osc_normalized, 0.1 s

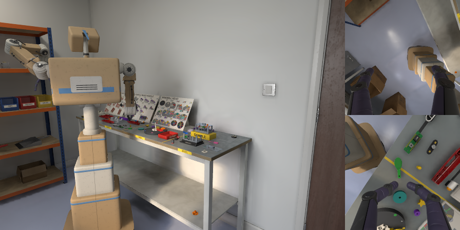R 328 -297 96, 14 -2 -99, 90 -42 13, 18, tips 0 -18 146, 0 17 146. L 335 352 379, 0 0 -100, 0 -100 0, 126, tips 0 75 146, 0 -74 147. Base. Camera -1648 -141 501, 95 -26 -19, -27 -96 -1

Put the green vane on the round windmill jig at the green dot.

[0.010, 0.011, -0.065, -0.004, 0.071, 0.021, 0.71, 0.000, 0.000, 0.000, 0.000, 0.000, 0.000, 0.000, 0.000, 0.000, 0.000, 0.000, 0.000, -1.00, 0.000, 0.000, 0.000, 0.000, 0.000, 0.000, 0.000, 0.000, 0.000]
